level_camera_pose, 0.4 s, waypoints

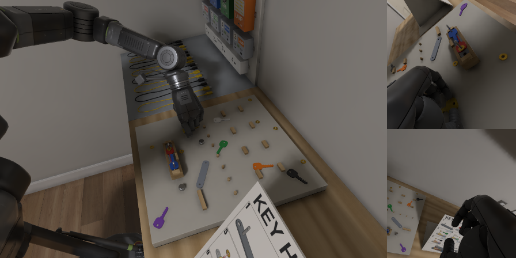R -176 -30 249, 0 100 0, 100 0 1, 11, tips 18 29 106, 17 65 108, 6 44 74, -10 40 66, -21 39 60. L -81 512 507, -1 100 1, -32 -1 95, 8, tips 18 -30 107, 18 -63 108, 6 -44 64, -9 -41 57, -21 -40 52. Base. Camera 533, -8 70 71, 99 12 0
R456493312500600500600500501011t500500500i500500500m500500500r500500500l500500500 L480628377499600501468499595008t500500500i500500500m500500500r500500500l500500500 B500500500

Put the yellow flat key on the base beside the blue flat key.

Rt500499500m500500501r500501500l501500500 L478615372499600501498499600000t500495497i501506497m500499499r499497498l500498499
